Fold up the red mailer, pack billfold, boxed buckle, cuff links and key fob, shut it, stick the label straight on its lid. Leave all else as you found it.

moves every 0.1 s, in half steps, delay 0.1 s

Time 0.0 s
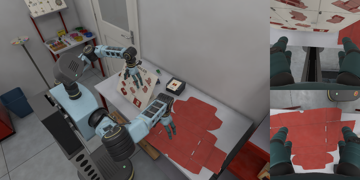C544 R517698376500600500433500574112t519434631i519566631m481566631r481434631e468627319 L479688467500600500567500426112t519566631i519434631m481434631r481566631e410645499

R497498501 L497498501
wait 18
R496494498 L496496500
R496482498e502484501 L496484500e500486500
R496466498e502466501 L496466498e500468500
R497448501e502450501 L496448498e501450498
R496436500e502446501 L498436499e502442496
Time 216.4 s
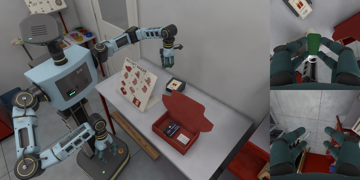C544 R442704345506596472572515568040t518472631i519528631m481528631r481472631e375660319 L536658460500600500508500400024t518518630i519478630m481478630r481513630e488629512

L494496384500550500500
L494496384498550499500
L494496384498550499500
Re502500501 L493498386498550499500e536490413
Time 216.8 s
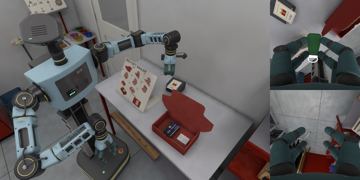C544 R442704345506596472572515568040t518472631i519528631m481528631r481472631e375660319 L535657441500600500479500402024t518518630i519478630m481478630r481513630e496630498

Re502500501 L493500386498550499500e529476414
L494510384498548499500e524478414
L492524385499548497500e518490409
L492546389499544497500e515502410
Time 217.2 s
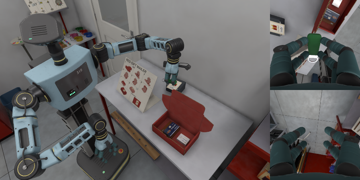C544 R442704345506596472572515568040t518472631i519528631m481528631r481472631e375659319 L535658421499600500452500412024t518518630i519478630m481478630r481513630e501627483

L493566396499538497500e511516418
L494580408498532499500
L495594420498528499500
L495610437498522499500
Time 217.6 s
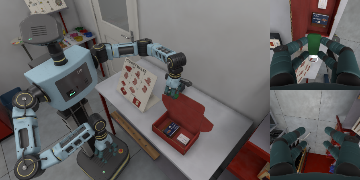C544 R442704344506596472572515568040t518472631i519528631m481528631r481472631e375660319 L534669404499600501434500425024t518518630i519478630m481478630r481513630e502630470

L499620453498516499500
L500632473498510499500
L502638487
L503642499
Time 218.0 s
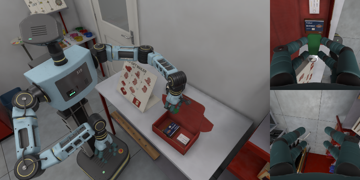C544 R442704344506596472572515568040t518472631i519528631m481528631r481472631e375660319 L534689395499600501427500432024t518518630i519478630m481478630r481513630e501638464

L505638504
L504632506
L502624505
L500618504
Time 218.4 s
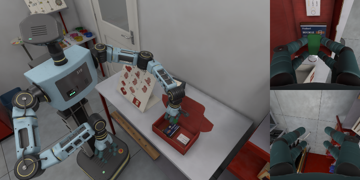C544 R442704344506596472572515568040t518472631i519528631m481528631r481472631e375660319 L535712395499600501427500432024t518518630i519478630m481478630r481513630e499647461

L497608505
L497588505
L497562505
L500536504
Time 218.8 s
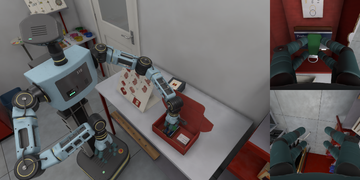C544 R442704344506596472572515568040t518472631i519528631m481528631r481472631e375660319 L535729395499600501427500432024t518518630i519478630m481478630r481513630e496653458

L498516504
hold
L496500503499500497500
hold
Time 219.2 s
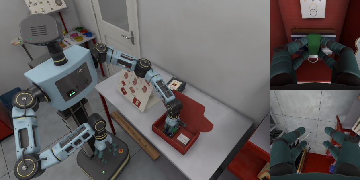C544 R442704344506596472572515568040t518472631i519528631m481528631r481472631e375660319 L535732396500600500427500432024t518518630i519478630m481479630r481513630e496654457

hold
hold
Lt500495499i500510497m500507498r500493498
Lt500499500i500499500m500501500r500501500
Lt500502500i500498500m500498500r500502500
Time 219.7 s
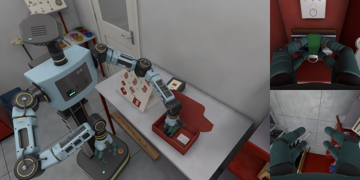C544 R442704344506596472572515568040t518472631i519528631m481528631r481472631e375660319 L535732396500600500427500432026t518519630i519477630m481478630r481514630e496654458

Lt500504500i500496500m500496500r500504500
Lt500505500i500497500m500496500r500504500
Lr500504500
Lt500503500
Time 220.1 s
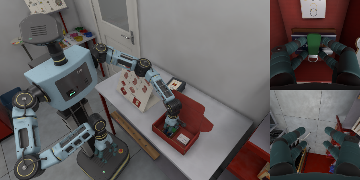C544 R442704344506596472572515568040t518472631i519528631m481528631r481472631e375660319 L535732396500600500427500432033t518523630i519474630m481474630r481517630e496654458

Lr500503500
Lt500502500i500499500
hold
L499492502i500498500
L497476501
L498456499i500501500m500501500r500504501
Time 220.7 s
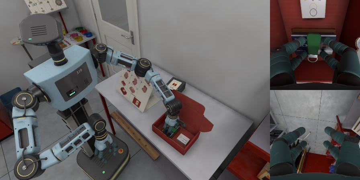C544 R442704344506596472572515568040t518472631i519528631m481528631r481472631e375660319 L535731396500600500427500432037t518525630i519472630m481473630r481520630e496653458

L496438498t500501501r500506501
L495426497m500501501
L493418496i500501501m500500501
L493430496r500502500
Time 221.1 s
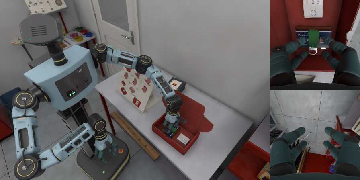C544 R442704344506596472572515568040t518472631i519528631m481528631r481472631e375660319 L535720395501600500427501432036t518526631i519474630m481474631r481525631e498649461

L495456497
L496480500
L497494501t500501500
hold
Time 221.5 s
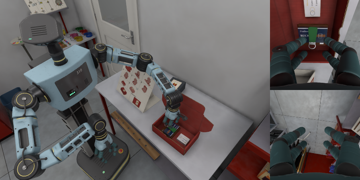C544 R442704344506596472572515568040t518472631i519528631m481528631r481472631e375660319 L534715395501600500427500432037t518526631i519474631m481474631r481526631e499647462

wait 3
L498500504
hold
hold
L499498502
hold
hold
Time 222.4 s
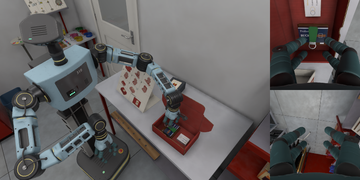C544 R442704344506596472572515568040t518472631i519528631m481528631r481472631e375660319 L534715395500600500427500432037t518527631i519474631m481474631r481526631e499647462

hold
R465490490507488504500t500504499i500496499m500496499r500504499 L487458509500480500500t500498499i500504499m500504499r500497499
R432482476514478509500t500510497i500486497m500485496r500515496 L475416519500460500500t500493498i500511497m500510497r500490498
R403474466519468511500t500504499i500494499m500494499r500506499 L464380529500438500500t500497500i500504499m500504499r500496500
R395472464522466511500t500510497i500485496m500485496r500515496 L456370536500426500500t500501501i500498501m500498501r500502501
